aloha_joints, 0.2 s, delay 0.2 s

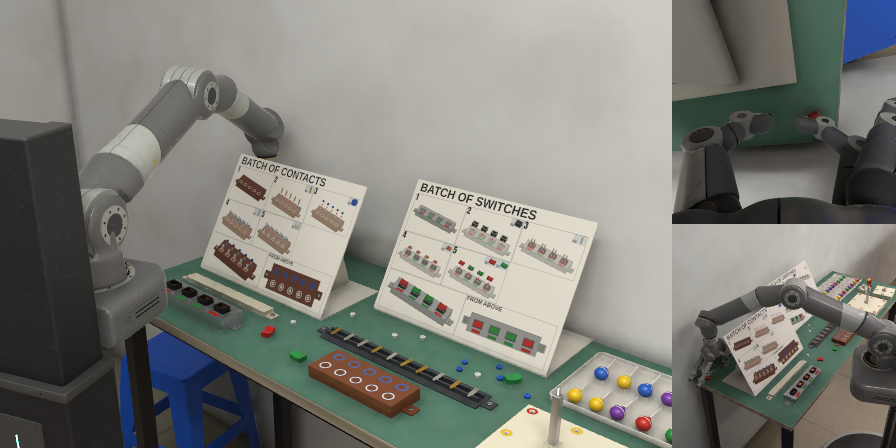R joints 1 60 5 59 -31 75 -70, 768 0 39, -3 -8 -100, 56 82 -8, 25, tips 0 -25 158, 30 125 157, 0 23 160, -30 124 157. Torso joints 725. Base. Camera -922 -872 760, 87 36 -35, 38 -93 -1
[0.012, 1.046, 0.086, 1.033, -0.536, 1.304, -1.221, 0.16, 0.000, -0.025, 0.158, 0.030, 0.125, 0.157, 0.000, 0.023, 0.160, -0.030, 0.124, 0.157, 0.725, 0.000, 0.000, 0.000]

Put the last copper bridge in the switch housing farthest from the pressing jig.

[0.197, 1.015, 0.178, 1.110, -0.527, 1.146, -1.578, 0.16, 0.000, -0.025, 0.158, 0.030, 0.124, 0.158, 0.000, 0.023, 0.160, -0.030, 0.124, 0.157, 0.725, 0.000, 0.000, 0.000]
